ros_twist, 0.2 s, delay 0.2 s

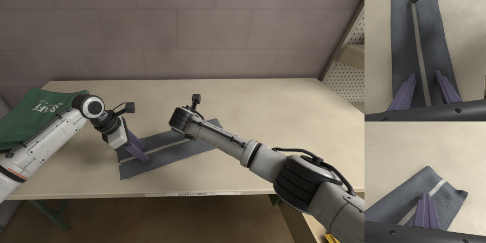R 680 -94 839, 58 -36 -73, -53 -85 0, 0. L 576 143 838, 17 -39 -91, -92 -39 -1, 50. Base. Head 0 40. Camera 154 0 1336, 77 0 -64, 0 -100 0

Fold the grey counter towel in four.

right_twist: {linear: {x: 0.054, y: 0.034, z: 0.000}, angular: {x: -0.01, y: 0.03, z: 0.48}}
right_gripper: {position: 0.000}
left_twist: {linear: {x: -0.056, y: -0.036, z: -0.001}, angular: {x: 0.00, y: -0.03, z: 0.49}}
left_gripper: {position: 0.050}
cmd_vel: {linear: {x: 0.000, y: 0.000}, angular: {z: 0.00}}
head: {pan: 0.00, tilt: 0.00}
